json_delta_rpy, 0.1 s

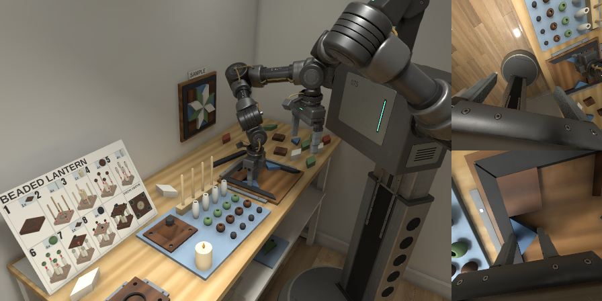R 362 -275 33, 0 0 -100, -77 -64 0, 40. L 316 -19 333, 0 0 -100, 0 -100 0, 110. Base. Camera 838 773 779, -28 -84 -47, -95 31 3

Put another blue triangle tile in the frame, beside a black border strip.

{"right": {"position": {"x": 0.0, "y": 1.0, "z": 0.6}, "grip": 0.28}}
